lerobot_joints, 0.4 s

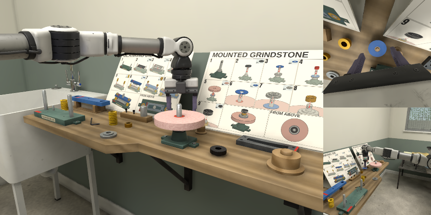R joints -22 94 100 44 79 86 115, 935 2 58, 0 -1 -100, 70 -72 1, 74. Torso joints 635. Base. Camera 377 -598 277, 60 77 -23, 79 -62 -2
{"j1.pos": -22.2, "j2.pos": 94.4, "j3.pos": 99.5, "j4.pos": 44.0, "j5.pos": 79.5, "j6.pos": 86.0, "j7.pos": 114.8, "grip.pos": 67, "t1.pos": 635.2, "forward.pos": 0.0, "left.pos": 0.0, "turn_left.pos": 0.0}

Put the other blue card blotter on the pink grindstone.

{"j1.pos": -22.0, "j2.pos": 94.0, "j3.pos": 99.8, "j4.pos": 43.9, "j5.pos": 80.0, "j6.pos": 85.4, "j7.pos": 114.7, "grip.pos": 67, "t1.pos": 635.1, "forward.pos": 0.0, "left.pos": 0.0, "turn_left.pos": 0.0}
